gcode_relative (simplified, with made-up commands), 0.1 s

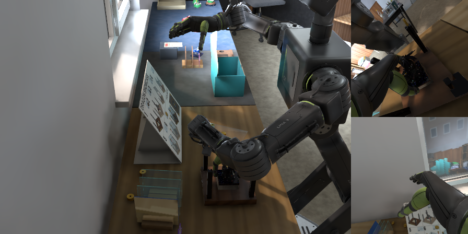R 455 -93 1277, 50 72 -47, 86 -36 35, 96, tips 15 -12 123, 21 106 124, 4 106 125, -13 107 122, -28 104 102. L 314 143 859, 0 0 -100, 100 0 0, 67, tips 16 -5 124, 24 -87 125, 6 -87 125, -10 -43 56, -22 -42 51. Camera 480 1144 1754, 1 -84 -54, -100 0 -2

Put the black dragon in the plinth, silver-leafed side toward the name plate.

T2 G91 G1 X0.6 Y0.2 Z-1.2 A0.0 B0.0 C0.0 S52.4
